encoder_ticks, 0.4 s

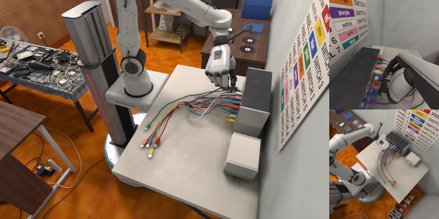R joints -18 -1 120 -72 79 127, 566 -29 119, 46 -7 -88, -16 -99 0, 0, tips 24 53 154, 27 82 157, 9 64 89, -14 60 80, -31 59 73. Torso joints 418. Base. Camera 557 -735 698, -29 62 -73, 93 37 -5
1847,2032,3415,1225,2946,3498,0,24,53,154,27,82,157,9,64,89,-14,60,80,-31,59,73,418,0,0,2048

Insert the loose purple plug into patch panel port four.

1847,2056,3383,1228,2978,3485,0,26,64,149,29,69,149,9,64,89,-14,61,80,-30,59,73,418,0,0,2048
